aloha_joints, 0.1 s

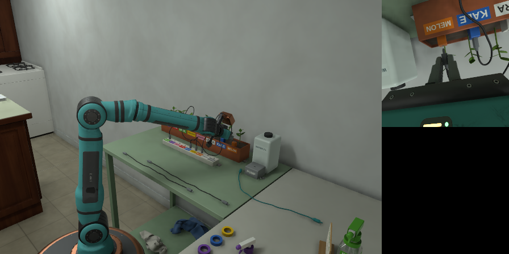R joints 19 1 107 58 28 -69, 807 -169 152, 85 12 -51, -14 99 1, 12. Base. Camera -296 -1232 816, 57 73 -37, 79 -61 1
[0.339, 0.010, 1.871, 1.007, 0.493, -1.204, 0.11, 0.000, 0.000, 0.000]

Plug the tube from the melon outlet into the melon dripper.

[0.339, 0.022, 1.863, 1.033, 0.487, -1.233, 0.00, 0.000, 0.000, 0.000]
